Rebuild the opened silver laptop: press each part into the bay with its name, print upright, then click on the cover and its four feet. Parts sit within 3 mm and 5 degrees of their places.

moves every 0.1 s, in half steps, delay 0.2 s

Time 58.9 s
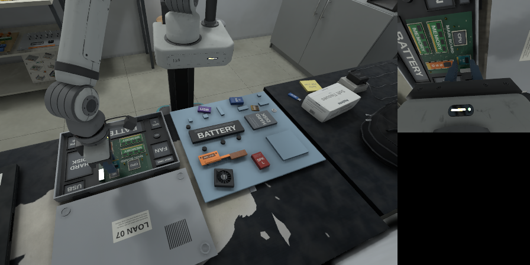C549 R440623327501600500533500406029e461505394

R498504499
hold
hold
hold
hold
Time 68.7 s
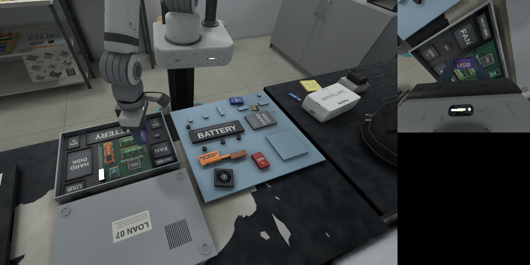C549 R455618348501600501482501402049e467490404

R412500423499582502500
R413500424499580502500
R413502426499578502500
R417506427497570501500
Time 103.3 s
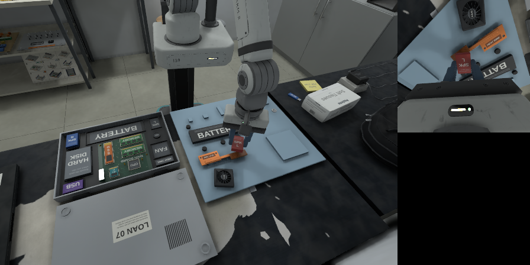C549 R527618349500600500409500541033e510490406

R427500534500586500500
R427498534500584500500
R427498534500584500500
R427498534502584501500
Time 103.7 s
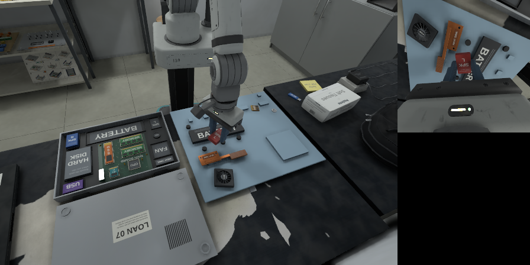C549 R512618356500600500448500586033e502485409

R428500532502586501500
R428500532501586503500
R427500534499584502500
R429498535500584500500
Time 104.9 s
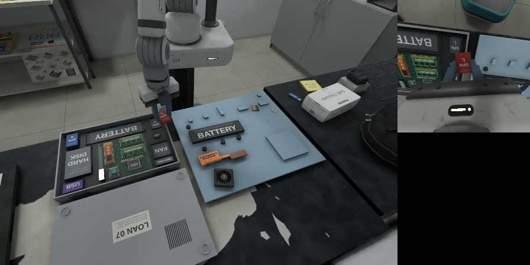C549 R470619376501600500591499542033e476478416

R479522511
R494514504
hold
hold
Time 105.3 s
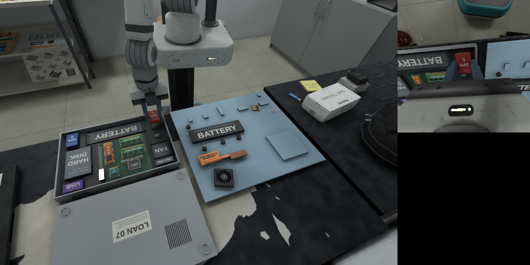C549 R464623379500600500594500533033e472480414

R500498500
R500500500
R500510500
R500522500
R501524498
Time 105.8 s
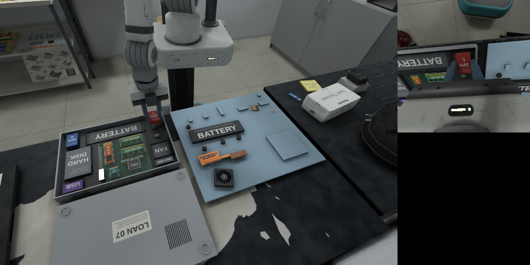C549 R464624379500600500594500533033e472480413

R503520499
R502514501
R500512500
R498510499
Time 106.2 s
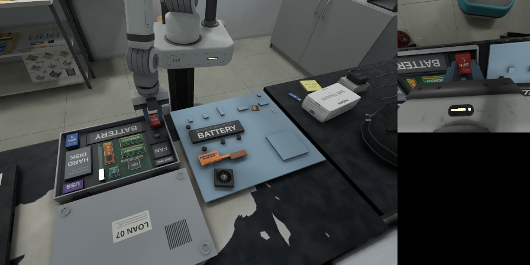C549 R464629379500600500594500533033e471483410

R500512500
R500512500
R500514500
R500516500500500500500
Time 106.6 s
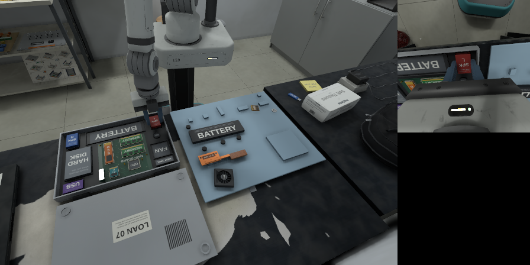C549 R464629378500600500594500533033e471484409

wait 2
R500508500
R500502500
R500500500
R500498500500500500510
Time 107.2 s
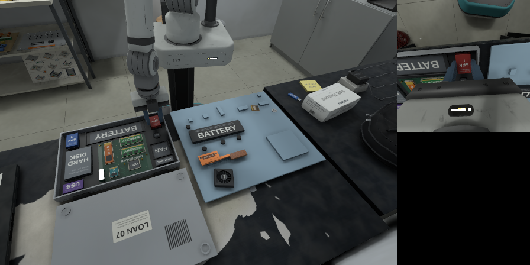C549 R464629378500600500594500534033e471484409

R500498500500500500506
hold
hold
R500496500
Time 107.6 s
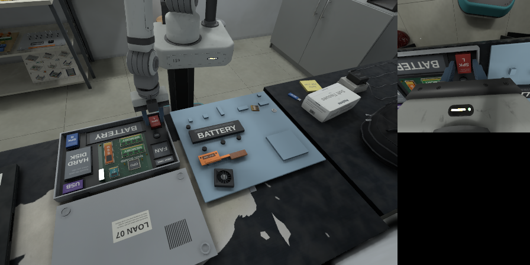C549 R464629378500600500594500533039e471484409

R500484500
R504470501500500500491
R522456504500496500500
R546452509500488500500
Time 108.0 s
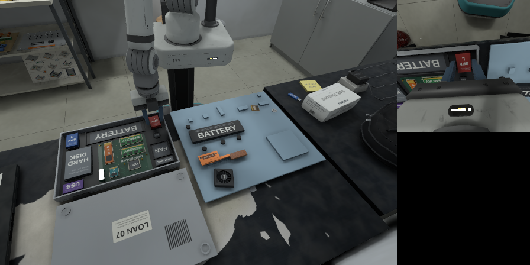C549 R465625379500600500594500534030e472482412

R576462514500474500500
R597478516500458500500
R609492518501448498500
R611498517501442498500
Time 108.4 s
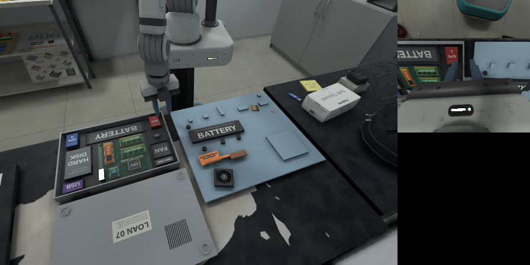C549 R478619381500600500587500549030e481476418

R611502519500442500500
R611502519500440500500
R611500519501440498500
R609500518501442498500
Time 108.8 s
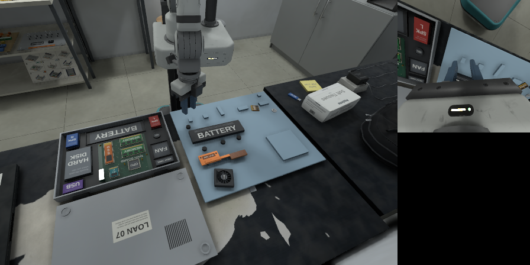C549 R500619384499600500561500580030e495475420

R611500517500442500500
R611502517500442500500
R611500517501440498500
R611500519501442498500
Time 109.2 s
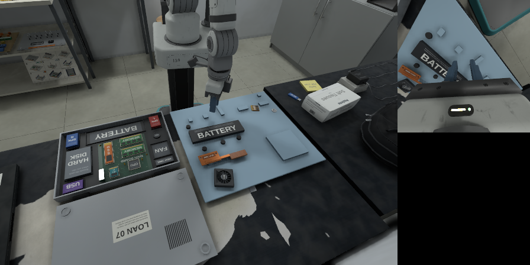C549 R525619388499600500518500598030e508475423

R611500517501442498500
R611502519500442500500
R609500518500440500500
R609500518501442498500
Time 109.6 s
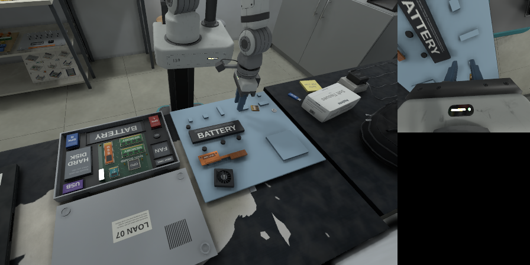C549 R544619391499600500482500598030e521478426

R609502516501446498500
R605508517501452498500
R590512515500464500500
R570518512500480500500
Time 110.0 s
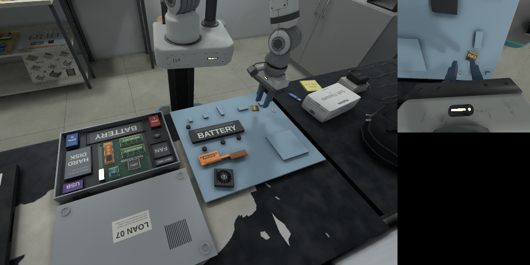C549 R566619395499600500446500584030e533482429

R542520508501492498500
R522520504501498498500
hold
R502504501
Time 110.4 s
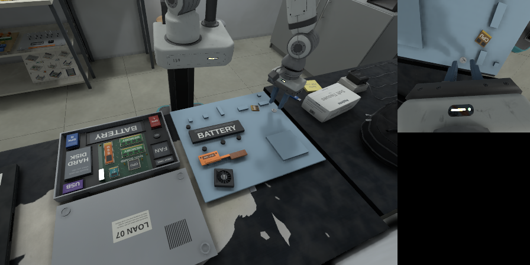C549 R577624397499600500439500579030e540487429

hold
hold
R500512500
R501522498
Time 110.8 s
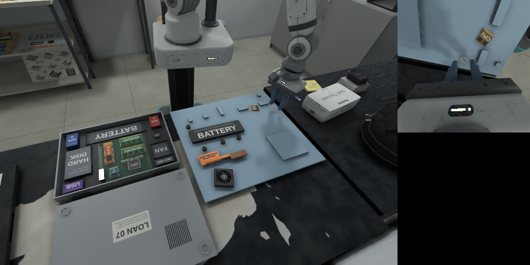C549 R577624397500600500439500579030e540487429

R501526498
R501522498
R499516502
R499510502
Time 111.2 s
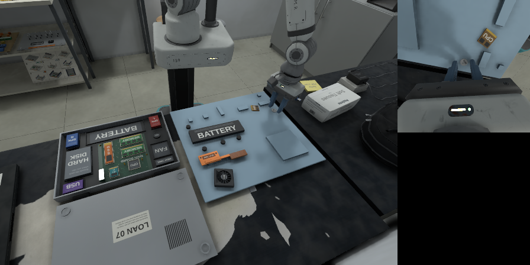C549 R577629396500600500439500579030e542490427

R500504500
hold
R500500500500500500486
R500498500
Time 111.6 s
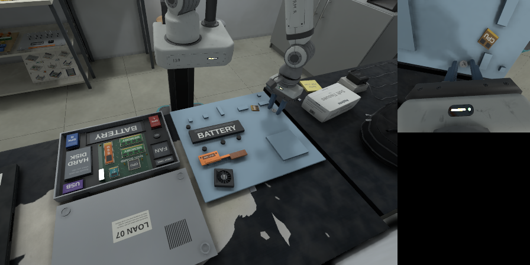C549 R577630396500600500439500579030e543491427

hold
hold
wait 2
R500484500
R496470499
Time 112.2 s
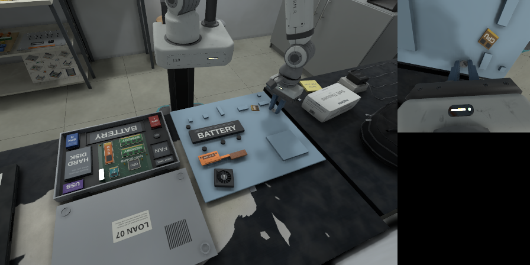C549 R577630396500600500439500579019e543491427

R479456494500502500500
R457454488500506500500
R429464479500512500500
R406480472500518500500
